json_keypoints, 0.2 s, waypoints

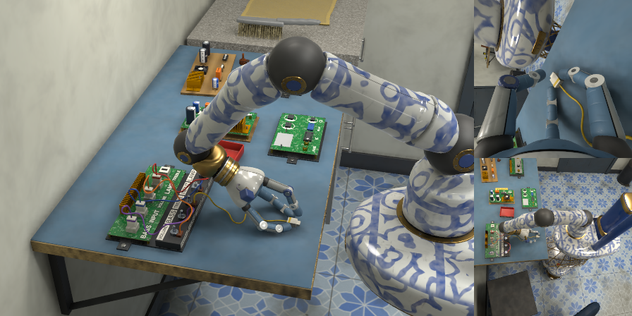R 350 17 18, -84 4 -54, 54 -3 -84, 27, tips 0 -22 147, 19 8 146, -19 9 146. Base. Camera 234 990 830, 19 -80 -56, -97 -23 1
{"arm": {"points": [451.1, 12.8, 83.1, 337.5, 18.0, 38.0, 362.8, 16.5, -1.4], "thumb": [0.0, -22.1, 146.7], "index": [19.3, 8.2, 145.7], "middle": [-19.4, 8.5, 145.9]}, "base": [0.0, 0.0, 0.000]}

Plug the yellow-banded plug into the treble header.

{"arm": {"points": [452.0, 12.3, 81.9, 340.5, 18.4, 33.7, 361.9, 16.9, 0.4], "thumb": [0.0, -16.9, 146.7], "index": [15.3, 9.2, 146.7], "middle": [-15.4, 8.5, 146.9]}}
